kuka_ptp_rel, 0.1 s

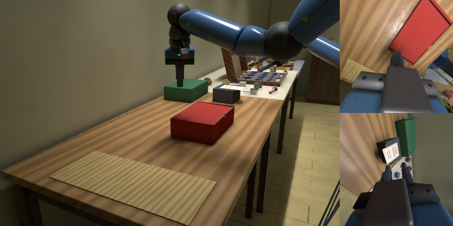R joints 37 -10 120 30 -63 -125, 494 -401 194, 81 -6 -58, 57 -5 82, 30. L joints -6 37 72 10 -103 -56, 663 113 201, 9 -18 -98, -91 -42 0, 0. Torso joints 712. Base. Camera 247 949 396, 46 -83 -31, -88 -48 -2

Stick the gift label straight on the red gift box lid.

R: PTP_REL {A1 -0.80, A2 0.64, A3 -0.91, A4 -0.80, A5 0.33, A6 0.66}
L: PTP_REL {A1 0.14, A2 1.03, A3 -2.61, A4 0.05, A5 1.19, A6 -0.33}
L: GRIP(0.1)
SET_base({forward -12.2, left -0.7, turn_left -0.06})
